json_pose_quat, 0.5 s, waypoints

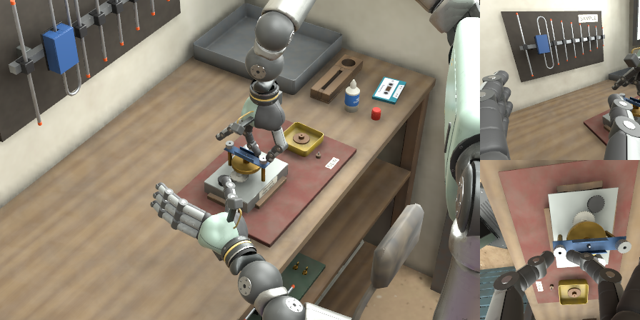R 486 -176 126, 0 0 -100, 90 -44 0, 15, tips 0 -17 145, 23 102 129, 0 16 146, -23 102 130. L 577 72 224, 66 -74 14, -70 -67 -24, 126, tips 0 76 145, 23 -74 147, 0 -74 147, -23 -74 147. Base. Camera 278 1133 1249, 15 -74 -65, -98 -19 -1
{"right": {"position": [0.486, -0.176, 0.126], "rotation": [0.001, -0.848, -0.530, -0.001], "gripper": 0.015, "thumb": [0.000, -0.017, 0.145], "index": [0.023, 0.102, 0.129], "middle": [0.000, 0.016, 0.146], "ring": [-0.023, 0.102, 0.130]}, "left": {"position": [0.577, 0.072, 0.224], "rotation": [0.221, 0.559, -0.339, 0.723], "gripper": 0.126, "thumb": [0.000, 0.076, 0.145], "index": [0.023, -0.074, 0.147], "middle": [0.000, -0.074, 0.147], "ring": [-0.023, -0.074, 0.147]}, "base": [0.000, 0.000, 0.000]}

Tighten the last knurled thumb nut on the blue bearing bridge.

{"right": {"position": [0.486, -0.176, 0.120], "rotation": [0.000, -0.974, -0.226, -0.004], "gripper": 0.000, "thumb": [0.000, -0.010, 0.143], "index": [0.023, 0.101, 0.130], "middle": [0.000, 0.006, 0.144], "ring": [-0.023, 0.101, 0.130]}}
